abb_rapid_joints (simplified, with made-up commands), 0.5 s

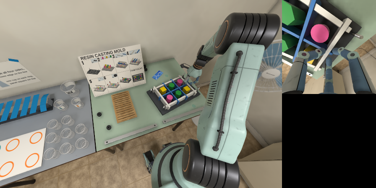R joints 37 40 92 9 44 36, 416 -325 873, -1 5 -100, 17 -98 -5, 23, tips 0 -20 146, 16 10 146, -17 10 147. Torso joints 278. Base. Camera 39 187 1515, 51 -18 -84, -33 -94 0
MoveAbsJ [37.5,40.2,91.6,9.2,44.5,36.2], v10, fine, tool0;
g_MoveTo 22.8;
Set_thumb [0.0,-19.5,146.3];
Set_index [16.5,9.7,146.5];
Set_middle [-16.7,10.0,146.7];
Set_torso [278.3];
Set_base [0.0,0.0,0.0];

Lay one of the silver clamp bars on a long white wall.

MoveAbsJ [37.8,30.9,105.0,9.0,40.0,16.0], v150, fine, tool0;
g_MoveTo 38.8;
Set_thumb [0.0,-27.6,146.3];
Set_index [23.4,13.2,146.4];
Set_middle [-24.2,13.9,146.6];
Set_base [0.0,-0.2,0.0];
